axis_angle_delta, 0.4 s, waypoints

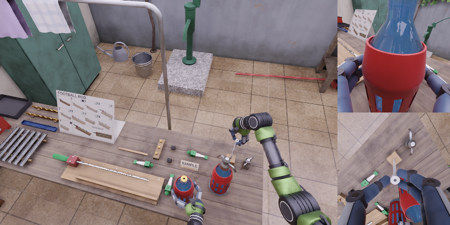R 801 -187 246, 0 0 -100, -90 -43 0, 12, tips 0 -15 146, 12 14 147, -12 14 147. L 658 134 150, 97 18 -17, 18 -98 0, 94, tips 0 56 145, 12 -56 146, -12 -56 146. Base. Camera 258 242 1217, 64 -10 -76, -22 -97 -5

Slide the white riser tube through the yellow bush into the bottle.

right position: 0.0 0.0 0.0; gripper: 0.0; thumb: 0.0 1.3 -0.5; index: 0.0 -1.0 -0.3; middle: 0.0 -0.9 -0.3
left position: 0.0 0.0 -0.2; rotation: 0.02 0.99 -0.12 0.2; gripper: 7.9; thumb: 0.0 -3.8 -0.4; index: 0.0 3.1 -0.1; middle: 0.0 3.0 -0.2
base: 0.0 0.0 0.0
